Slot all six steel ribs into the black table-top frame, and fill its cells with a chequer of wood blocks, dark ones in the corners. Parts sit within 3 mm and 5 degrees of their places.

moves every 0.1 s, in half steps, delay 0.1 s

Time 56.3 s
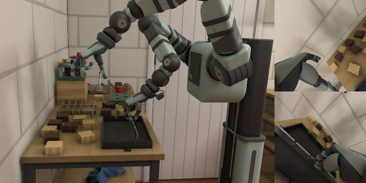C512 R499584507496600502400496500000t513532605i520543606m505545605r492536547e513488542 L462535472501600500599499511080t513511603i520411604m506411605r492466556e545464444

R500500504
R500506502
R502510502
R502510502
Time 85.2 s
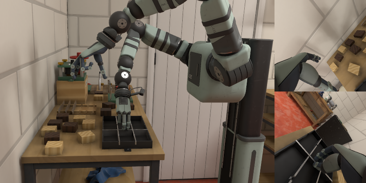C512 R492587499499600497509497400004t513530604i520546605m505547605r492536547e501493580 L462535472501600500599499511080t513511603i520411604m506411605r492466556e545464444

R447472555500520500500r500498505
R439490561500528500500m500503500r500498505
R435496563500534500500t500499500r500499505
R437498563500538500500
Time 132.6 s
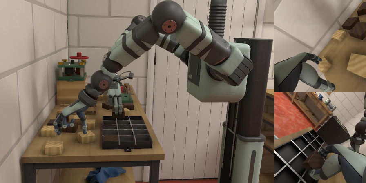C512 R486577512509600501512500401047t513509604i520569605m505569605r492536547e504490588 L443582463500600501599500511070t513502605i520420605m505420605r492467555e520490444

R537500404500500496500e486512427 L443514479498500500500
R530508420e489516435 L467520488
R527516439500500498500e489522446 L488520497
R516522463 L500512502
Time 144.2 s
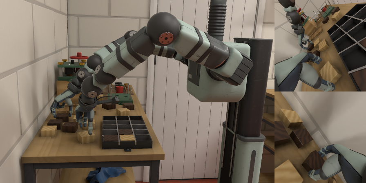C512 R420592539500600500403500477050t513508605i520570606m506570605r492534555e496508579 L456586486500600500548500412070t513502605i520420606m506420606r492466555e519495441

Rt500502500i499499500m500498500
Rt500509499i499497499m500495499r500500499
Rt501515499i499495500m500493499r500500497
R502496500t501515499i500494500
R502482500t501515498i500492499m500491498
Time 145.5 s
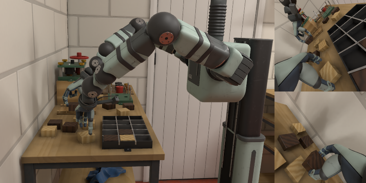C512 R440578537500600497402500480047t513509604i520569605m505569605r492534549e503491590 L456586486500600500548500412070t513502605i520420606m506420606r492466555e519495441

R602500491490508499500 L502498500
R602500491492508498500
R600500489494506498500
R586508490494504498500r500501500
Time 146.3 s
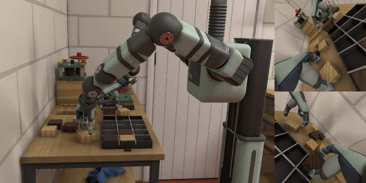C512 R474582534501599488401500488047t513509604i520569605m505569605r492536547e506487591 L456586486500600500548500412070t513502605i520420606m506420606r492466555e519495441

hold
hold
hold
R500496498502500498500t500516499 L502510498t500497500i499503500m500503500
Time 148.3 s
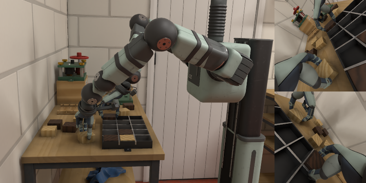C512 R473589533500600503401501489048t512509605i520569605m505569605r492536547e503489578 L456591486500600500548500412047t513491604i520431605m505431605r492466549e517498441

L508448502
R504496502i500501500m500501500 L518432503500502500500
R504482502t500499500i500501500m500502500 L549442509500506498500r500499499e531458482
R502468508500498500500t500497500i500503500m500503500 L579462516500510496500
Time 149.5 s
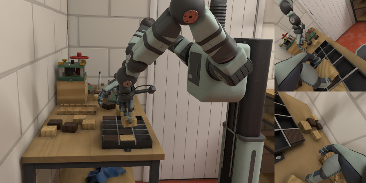C512 R470583566500600502407501462070t512498605i520581605m505580605r492534555e523495628 L500577493510599502517500401047t512491605i520431606m505431605r492464547e534480433

R491500603500464500500 L538522504
R491502599500468500500 L518524501500504498500
R492506585500476500500 L506516500
R495510566500484500500
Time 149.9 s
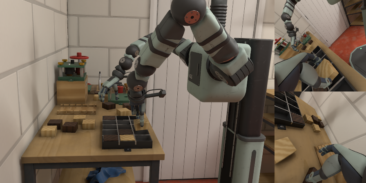C512 R467583588499600500420500440070t512498605i520581605m505580605r492534555e538505642 L507582495512599501511500401047t512491605i520431606m505431605r492464547e532482433

R498516540500490500500 L502498498t502485498i499507499
R501520520
R502514506
R502502500502500500500
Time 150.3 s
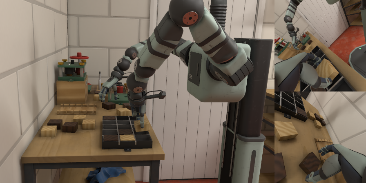C512 R467587596500600500424500435070t512498605i520581605m505580605r492534555e540508643 L507582495512599501511500401047t513491605i520431605m505431605r492464547e532482433

hold
hold
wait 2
R502498496 L502500498
hold
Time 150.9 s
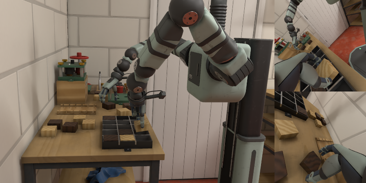C512 R466587596500600500424500435070t512498605i520581605m505580605r492534555e539507643 L507582495512599501511500401047t513491605i520431605m505431605r492464547e532482433

hold
L502498498
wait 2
R502508498t500502500i500497500m500497500 L500508494500502502500
R500518496498500498500t500505500i500493500m500493500 L500514492498504502500t500485498
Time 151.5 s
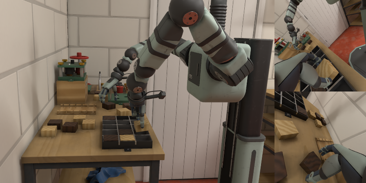C512 R466587595500600500424500435070t512498605i520580605m505580605r492534555e539508643 L507582494512599501511500401047t513491605i520431605m505431605r492464547e532483433

R500520496t500508500i500490500m500490500 L498514494
R500516498500500500500t500510500i500489500m500489500 L496510496500500502500
R502510500t500509500i500495500m500495500 L500510498500500508500
Rt500502500i500496500m500496500 L506510500499500514500
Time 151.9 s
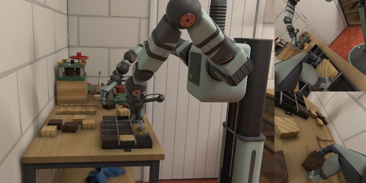C512 R466591595501600500424500435050t512507605i520569605m505569605r492534555e537508642 L506585493510599501509500400047t513491605i520431605m505431605r492464547e530484433

Ri500498500m500498500 L508514500499500516500
Rt501507500i499496500m500495499r500500498 L508516500499500514500
Rt501514499i499494499m500494498 L506510498498500508500
Rr500500497
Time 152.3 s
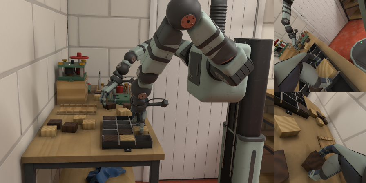C512 R466591595500600500424500435049t513507605i520568605m505568605r492534554e537508642 L507588494500600499509499400047t513491605i520431605m505431605r492464547e530485433

Rt501515499i500493500m500493499
Ri500492499r500500498
R504496498m500492499r500500498 Lt500489499i500505500m500506500
R504484498r500500498 Lt500496500i500502500m500502500
R502466498 Lt500501500i500499500m500499500
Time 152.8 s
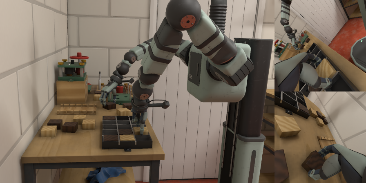C512 R466591595501600500424500435048t513507605i520567605m506567605r492534551e538508642 L507588494499600499509499400047t513491605i520430605m505431605r492464547e530484433

R506446492r500500498
R511436483500498500500 L504498500i500499500m500499500
R522446463500492500500 L502484500t500501500i500499500m500499500
R535468444500484498500i499493500r500501499e498488496 L496468502t500503500i500497500m500497500
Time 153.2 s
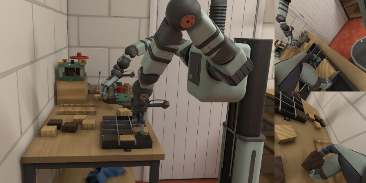C512 R467580593500600500425500434047t513507605i520567605m506567605r492534549e541504643 L507588494500600499509499400051t513493605i520429605m505429605r492464547e531484433

R541486436500476496500 L473464513t500507500i500494500m500493500r500501502
R541494434498468496500 L445470527t500509500i500491500m500491500r500501504
R539498434498464496500t500515498r500501499 L426484538r500501505
R541500432498462496500 L414494545r500501505
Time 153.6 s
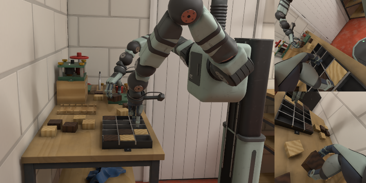C512 R476577579503600499439501420048t513507605i520567606m506567605r492535548e537501640 L498581498499600499509499400066t513500605i520421605m506422605r492465550e528482439

R543498432498462496500 L412500545502498500500t500501500r500501504
R545498432498462496500 L412500545
R543498432498462496500 L416498542
R543498432498462496500 L416498542502498502500r500500501
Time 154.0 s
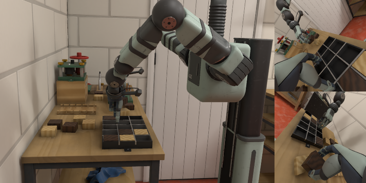C512 R485577564506600499464502407048t512508604i520567606m506567605r492536547e530496634 L478581508500600499510499401070t513502605i520419605m506420605r492467555e519488449

R542498430498462496500 L414498545
R541498432498462496500 L416500540
R541498432498464496500 L428506534
R543500432498466496500 L445512527
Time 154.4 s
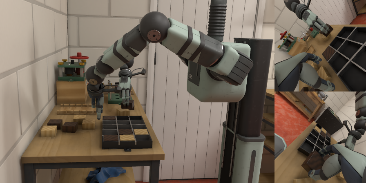C512 R494577550509600500493501400048t512508604i520567606m506567605r492536547e520492624 L460582517500600500511500401070t513502605i520419605m506420605r492467556e511498461

R539508438498472496500e457502450 L469518516
R533516448500480498500e462510458 L486520507
R522522467500490500500 L498514500
R511522485500496500500
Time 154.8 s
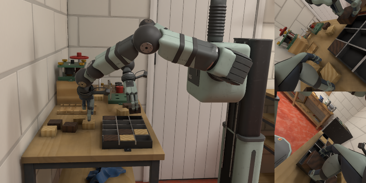C512 R502580538511599502512501401048t512508604i520567606m506567605r492536547e513493615 L453586520500600500511500401070t513502605i520419605m506420605r492467556e509504465

R504514496
L502498500
hold
hold
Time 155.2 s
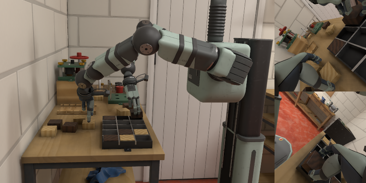C512 R502583537512599502512500401048t512508604i520567606m506567605r492536547e512494614 L453586520500600500511500401070t513502605i520419605m506420605r492467556e509504465

R500502496500502498500t502515499m499493499 L502510496500498498500t500499500i500502500m500502500
R500506492500504496500 L500522494t500495500i500505500m500506500
R498508492 L500526496t500492500i500508500m500509500
R496508496 L502520498t500490500i500510500m500510500
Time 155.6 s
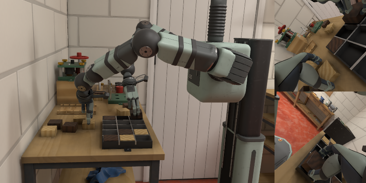C512 R502584536514599501511500401048t513508605i520567606m505567605r492536547e510495613 L453590520501600500512500401060t513498605i520424605m505425605r492467556e508507465

R500510498498500506500 L504510498t500490500i500505500m500505500
R506512500499500514500 L504502500t500496500i500505500m500505500
R510514501499500516500 Lt499500500i500501500m500501500
R508514502499500516500 Lt500494500i500504500m500504500r500500499
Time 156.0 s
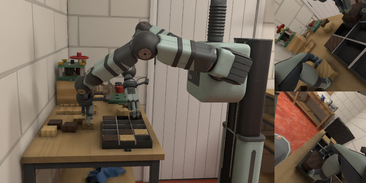C512 R502587536506600500511500401048t513508605i520567606m505567605r492536547e510496613 L453592520500600500512500401050t513493605i520430605m505431605r492467556e508508465

R506508500499500510500 Lt501487499i499505500m500505499r500500497
Rt500514499 Lt501485499i499506500m500506499
Lt501485498i499508499m500508498r500500497
hold
Li500508499r500500498
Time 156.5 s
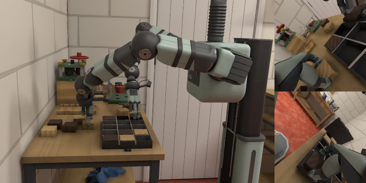C512 R502588536501600499511499401048t513507605i520567606m505567605r492536547e510496614 L453592520501600500512500401047t513492604i520432605m506432605r492466551e508508465

L502498498r500500498
R502502500
Lr500500498
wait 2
Rt500507500i500496500m500497500 L502484498m499507499r500499499
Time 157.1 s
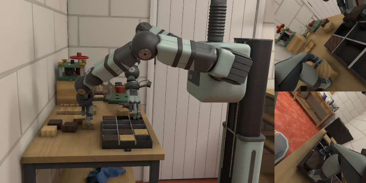C512 R502588536501600499511499401048t513507605i520567606m505567605r492536547e510496614 L453592520501600500512500401047t513492604i520432605m506432605r492466549e508508465

Rt500499500i500499500m500499500 L504464498
Ri500501500m500501500 L512440499
R504498500i500501500m500501500 L528430499500500498500
R504484500t501500500i500501500m500502500 L558444497502500494500r500499499e522446469
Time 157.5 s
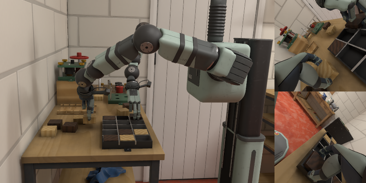C512 R502588536501600499511499401051t513505605i520569606m505568605r492536547e511496614 L455581520501600500512500401047t513492604i520432605m505432605r492465548e510499463

R500470504t500499500i500502500 L586470498501502488500e522458461
R487468529500494500500t500496500i500506500m500505500r500500501 L586494496501502486500e516476467
R477476555500488500500t500493500i500510500m500510500r500499504 L572510496501502486500e509492480
R468486572500482500500t500492500i500510500m500510500r500499504 L544522500501500490500
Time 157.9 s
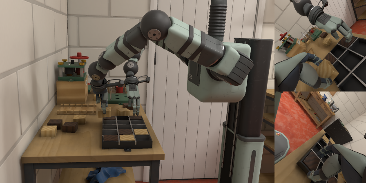C512 R500582542501600499515499401060t513502605i520575606m505574605r492535549e516494619 L472578519510599501511500401047t513492604i520432605m505432605r492465547e515492456

R464496582502474500500t500496500r500499505 L520526501
R462498582502468502500r500499504 L508516500
R464500578500466502500r500499504
R471506566500470502500
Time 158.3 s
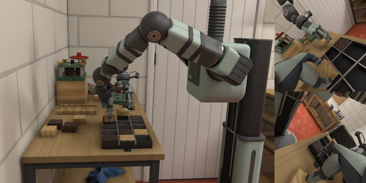C512 R491582560501600499536499407071t513498605i520581606m505580605r492534554e519493623 L475582520512599501511500401047t513492604i520432605m505432605r492465547e514494455

R479512551502478502500
R488518533502488502500
R495522514500494500500
R500514504
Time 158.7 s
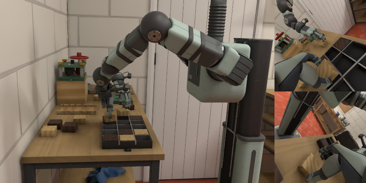C512 R487586568500600499547499412070t513498605i520581606m505580605r492534555e518493621 L475582520512599501511500401047t513492604i520432605m505432605r492465547e514494455

R502504500
hold
hold
hold
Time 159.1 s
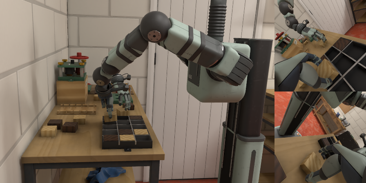C512 R487587568500600499547499412070t513498605i520581606m505580605r492534555e517494621 L475582520512599501511500401047t513492604i520432605m505432605r492465547e514494455

hold
R502498496
hold
R502498498
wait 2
R500508498502502500500t500503500i500498500m500496500 L500508496500502498500
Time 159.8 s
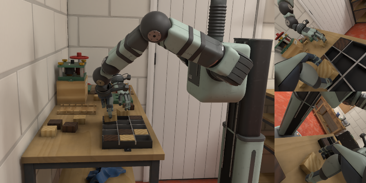C512 R487587568500600499547499412070t513498605i520581606m505580605r492534555e517494621 L475582520512599501511500401047t513492604i520432605m505432605r492465547e514494455

R500518496t500506500i500495500m500493500 L500516494
R500522496t500509500i500492500m500490500 L498516494
R502518498t500510500i500490500 L496510496
R504510500t500504500i500491500m500495500 L500508498500500506500
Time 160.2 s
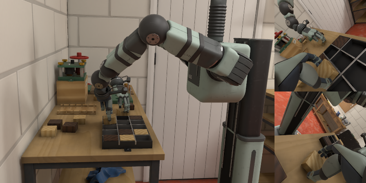C512 R487591567500600500546500411053t513507605i520572606m505571605r492534555e515496620 L474585519513599501510500401047t513492604i520432605m505432605r492465547e513496456

Rt499503500i500498500m500496500 L506510500499500512500
Rt500501500i500502500m500499500 L508510500499500516500
Rt500508500i499500500m500498500r500500499 L510508499499500516500
R500498498t501513499i499495499m500495499r500500497 L508504498499500510500
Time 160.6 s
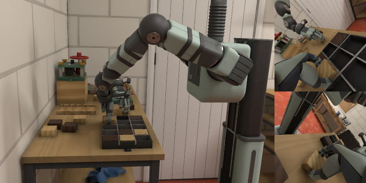C512 R487591568500600500546500411050t513508605i520571606m505570605r492534555e515496620 L475588519503600500510500401047t513492604i520432605m505432605r492465547e513495456

Rt501514498i499494499m500493498
Rt500514498i500493499m500491498
Rt500514498i500492499m500491498r500500498
R504496498m500491499r500500498 Lt500488499i499505499m500506499r500499500
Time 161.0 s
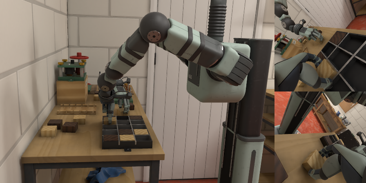C512 R486591567500600500546500411048t513509604i520569605m505569605r492534552e515496620 L475588519501600500510500401047t513492604i520432605m505432605r492465547e514494456

R504482498i500493500r500500498 Lt500496500i500502500m500502500r500499500
R504464498e510488505 Lt500501500i501500500m500499500r500501500
R507442488500502500500t501515499r500500498e518478507 Li500499500r500501500
R512430469e518472503 L502496498t500501500i500499500m500499500
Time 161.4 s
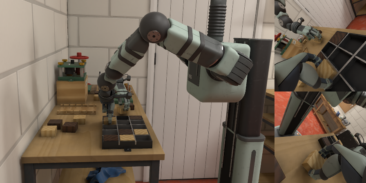C512 R487584567500600500545500411048t513509604i520569606m505569605r492534550e518493621 L475588519501600500510500401050t513493604i520431605m505430605r492465547e514494456

R523448439502508498500 L502482498i500499500m500499500
R533474410502514496500t501516498r500501498 L494468496t500503500i500497500m500497500
R539492396502520494500 L465470490500500502500t500506500i500493500m500493500r500501503
R539498396502526492500 L435478483500502506500t500508500i500491500m500491500r500501504
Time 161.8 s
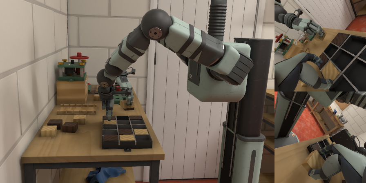C512 R493577550503600501537500407047t513509605i520569606m505569605r492535548e516490618 L471583518501600500510500401057t513496605i520427605m505427605r492465548e514492456

R539500396501530490500 L415488480501506510500i500493500m500493500r500501506
R539500398501530490500r500501500 L407496479501508514500m500496500r500501505
R535506410500524492500e465512452 L405498479499510516500r500500504
R528512428500518496500e470516456 L409500479499510518500
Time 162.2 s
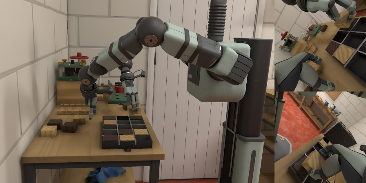C512 R501578528510599502517500402047t513509605i520569606m505569605r492535547e509491607 L451581514492600500504500400069t513502604i520420605m505420605r492466554e510500460

R518520457500510498500 L421506482499508516500
R509524480 L439514487499506512500
R504516494500502500500 L464520492500504508500
L484522497
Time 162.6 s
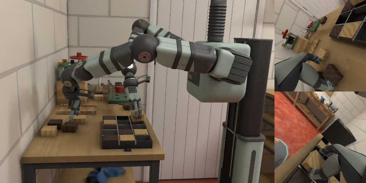C512 R504583522512599502512500401047t513509605i520569606m505569605r492536547e506494602 L437585511483599500499500400070t513502604i520420605m505420605r492466555e507513465

L498512498
hold
hold
hold
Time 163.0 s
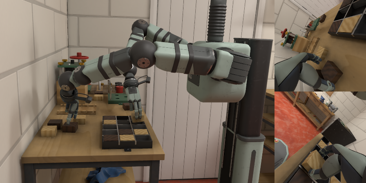C512 R504583522512599502512500401047t513509605i520569606m505569605r492536547e506494602 L436586511483599501499500400070t513502604i520420605m505420605r492466555e507515466

hold
R502500500
R502500500
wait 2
R500504498498498500500 L502510498t500496500i500504500m500503500
R500510496496498498500 L502522496t500493500i500507500m500507500
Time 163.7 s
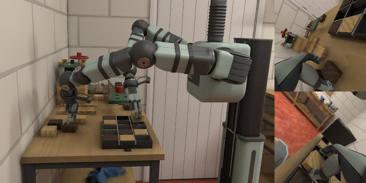C512 R504583522512599501513500401047t513509605i520569606m505569605r492536547e505494602 L436587511483598501500500400068t513501605i520421605m505420605r492466555e506516466

R498510498496498498500 L502526496498500500500t500490500i500510500m500510500
R496508498 L502522498t500489500i500505500m500510500
R500510500498500508500 L504512500t500495500i500505500m500505500
R506510500499500514500 Lt500501500i500501500m500501500
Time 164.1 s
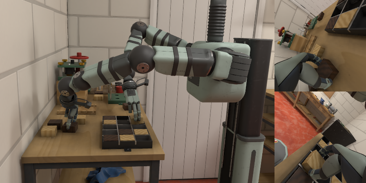C512 R503586522510599499514498401047t514509605i520569606m505569605r492536547e504496602 L435592510483599500499500400049t513492605i520429605m505430605r492466555e506519467

R510508499499500516500 Lt500496500i500503500m500502500
R510508499499500516500 Lt500489499i499505500m500505499r500500498
Lt501485499i499507500m500506499
Lm500506499r500500497
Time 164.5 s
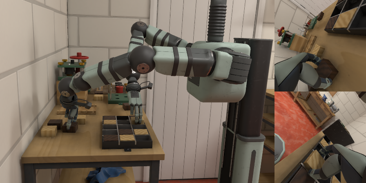C512 R504587522500600498514498401047t514509605i520569606m505569605r492536547e505496603 L435592510483598500499500400048t513491604i520431605m505431605r492466554e506519467

Lt501485498i500509499m500508498
Lr500500498
Lr500500498
Li499508499r500500498
L506498500
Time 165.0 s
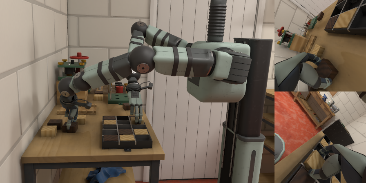C512 R504587522500600498514498401047t514509605i520569606m505569605r492536547e505496603 L435592510483599500499500400047t513491604i520431605m505431605r492466550e506519467

Lm500507499r500500498
hold
hold
Rt500508500i499497500m500496499 L504482500r500499499
Rt501500500i500499500m500499500 L506464498
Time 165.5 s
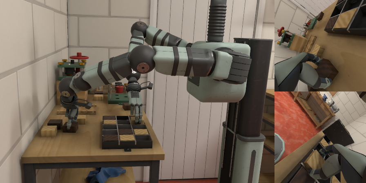C512 R504587522501600498514498401048t514509605i520569606m505569605r492536547e505496603 L436592510483599500499499400047t513491604i520431605m506431605r492466549e506518467

Rt500499500i500501500m500501500 L512442495
R504496500 L524430491r499499499
R504480500t499500500i500501500m500501500 L553442477500498500500
R500462504t500499500i500501500m500501500 L582466466502498498500e535418436
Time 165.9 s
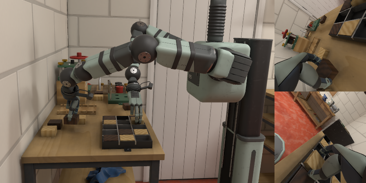C512 R504587522501600498514498401051t514507605i520571606m505570605r492536547e505495603 L439580509482598500500499400047t513491604i520431605m506431605r491464547e510503461

R483450523500502502500t500495500i500505500m500505500 L598484459502498496500e541430432
R466448544500506500500t500493500i500508500m500508500r500499504 L600494459500496496500e541442442
R449462567500510500500t499492500i500508500m500509500r500498505 L600500459500496494500
R440484579500514500500r500498505 L598500463500496492500
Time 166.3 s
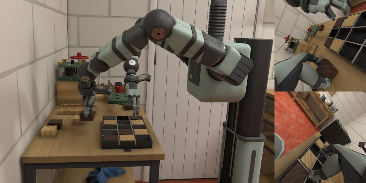C512 R499577529500600498511498401063t514502605i520577606m505576606r492535550e513490613 L460577500484599500503500400047t513491604i520431605m506431605r491464547e519488447

R434496586500518500500r500499504 L598500461502494492500
R434498586500522500500r500500503e529520551 L600500459502494492500
R438498583502526500500e528520545 L600498459500494492500
R438500585502532500500 L600498457500494492500
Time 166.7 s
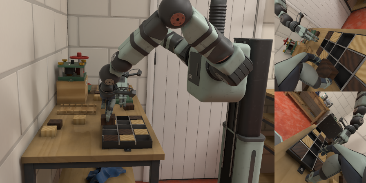C512 R484576547500600498496498400070t513498605i520580606m505581606r492533555e520494624 L481577492490599500507501400047t513491604i520431605m506431605r491464547e531481437

R438498585502536500500 L600500457500496494500
R440498585502538500500 L594500461500498496500
R443500589502538500500 L582508466500498496500
R447500591500538500500 L567516473500498496500e530506464
